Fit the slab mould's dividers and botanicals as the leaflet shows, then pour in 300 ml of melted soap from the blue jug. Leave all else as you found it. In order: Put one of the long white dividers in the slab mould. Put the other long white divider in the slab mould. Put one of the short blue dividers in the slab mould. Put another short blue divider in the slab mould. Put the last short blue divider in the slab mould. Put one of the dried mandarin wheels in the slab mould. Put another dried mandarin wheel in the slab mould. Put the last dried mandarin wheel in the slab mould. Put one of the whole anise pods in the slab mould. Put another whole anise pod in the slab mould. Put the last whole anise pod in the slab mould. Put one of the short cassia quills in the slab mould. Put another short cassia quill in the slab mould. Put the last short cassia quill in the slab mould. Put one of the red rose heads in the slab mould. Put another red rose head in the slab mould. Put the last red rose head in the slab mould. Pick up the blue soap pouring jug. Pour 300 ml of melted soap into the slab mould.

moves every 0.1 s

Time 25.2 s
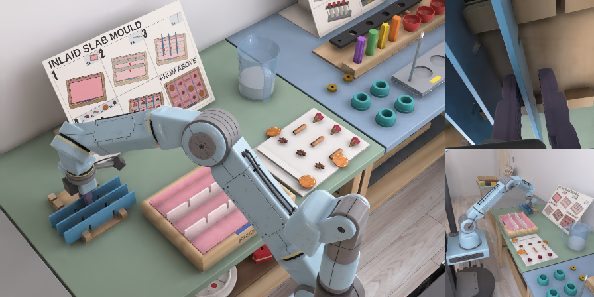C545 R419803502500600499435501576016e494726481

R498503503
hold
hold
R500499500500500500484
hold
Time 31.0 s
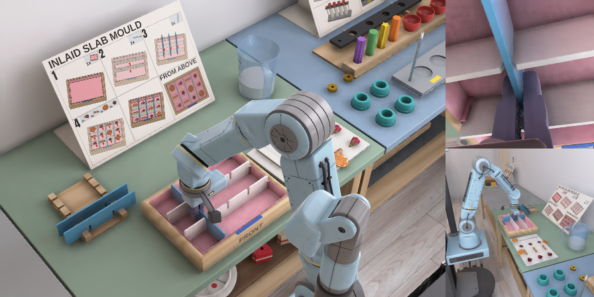C545 R485801491501600499576500565003e533694456

hold
hold
hold
hold
R498495498
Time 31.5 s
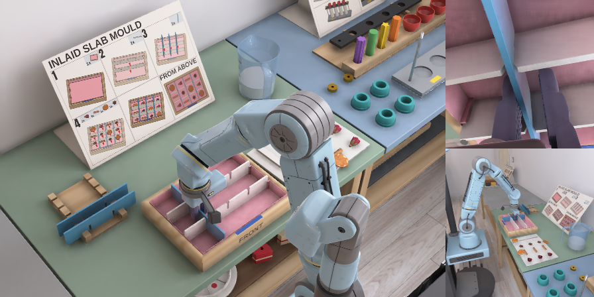C545 R485801491500600500576500565016e533694456

R497488497
R496474498
R496464500500499500500
R492469501500493500500
R486480502500487500500
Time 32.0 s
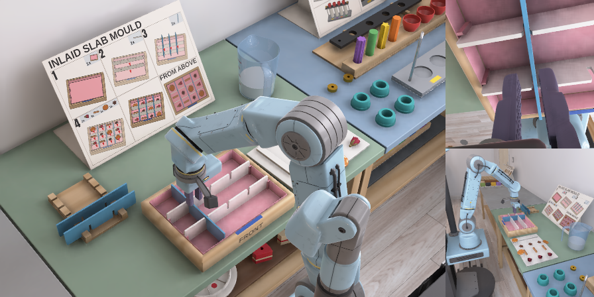C545 R481787491500600500571500570016e537692450

R482491502500484500500
R481497501500482500500
R480499501500482500500
R479500501500481500500
R479500502500482500500
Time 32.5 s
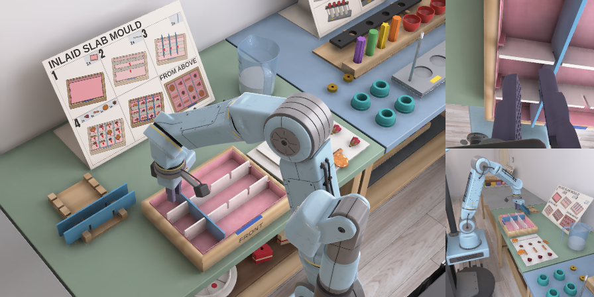C545 R470786491500600500544500590016e532694454

R480500502500482500500
R479500501500482500500
R480500502500482500500
R479500502500482501500
R479500502500482501500
